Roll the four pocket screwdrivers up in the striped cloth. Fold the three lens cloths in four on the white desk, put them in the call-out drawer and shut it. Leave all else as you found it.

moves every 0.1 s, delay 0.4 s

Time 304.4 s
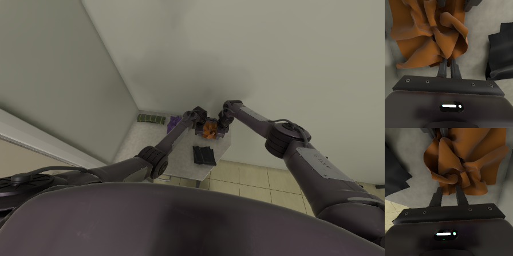C558 R542689355494600502521499598032e570584293 L514689359506600499487500401009e465609285 E509557

hold
R500501496500500500494
hold
hold
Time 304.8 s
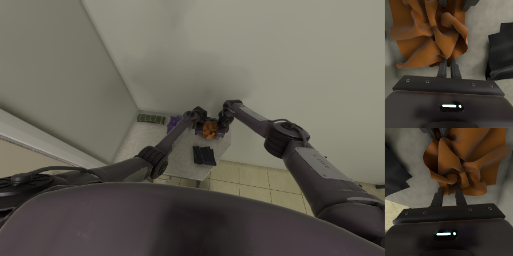C558 R542689355494600501521500598027e569584293 L514689359506600500487500401009e465609285 E509557

hold
R500500497499500500494
hold
hold
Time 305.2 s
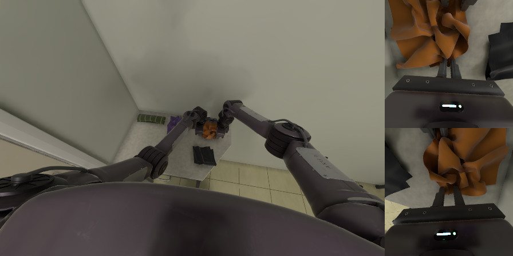C558 R542689355494600502521499598021e569584293 L514689359506600500487500401009e465609285 E509557

hold
R500501497500500500495
hold
hold
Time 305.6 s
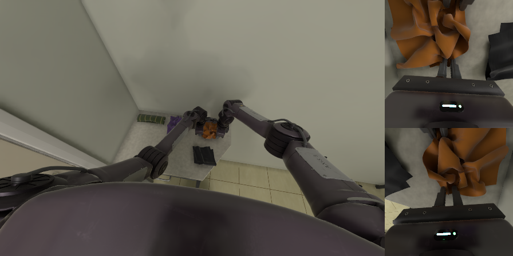C558 R542689355494600501521500598016e569584293 L514689359506600500487500401009e465609285 E509557

hold
R500501497500500499497
R500501497500500499504
hold
